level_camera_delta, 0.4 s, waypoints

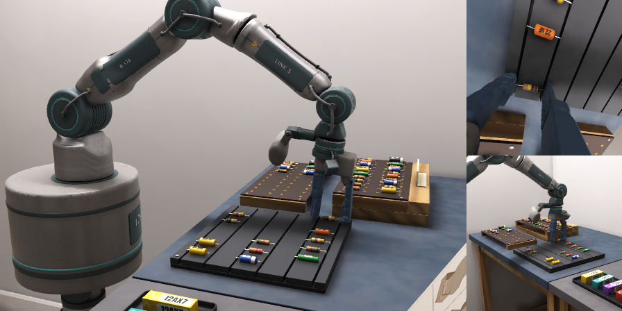R 189 380 1041, -11 99 5, -93 -12 36, 49. Camera 394, 0 23 97, 100 1 0

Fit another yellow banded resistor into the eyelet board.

R500495499500500501493
